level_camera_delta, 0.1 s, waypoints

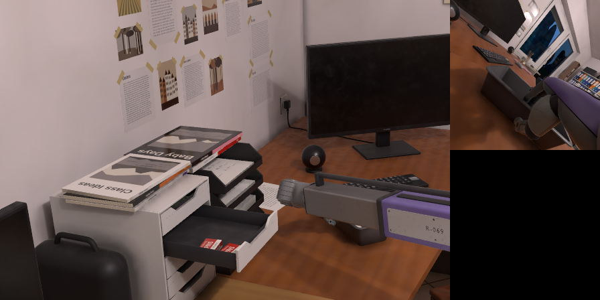R 303 821 1756, 37 91 20, 80 -42 43, 28, tips 15 25 122, 21 68 123, 4 68 123, -13 67 120, -27 70 108. Camera 846, -2 31 95, 100 6 0

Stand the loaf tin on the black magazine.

R502510502500500500492t500504500i500495500m500496500r500494500l500495500
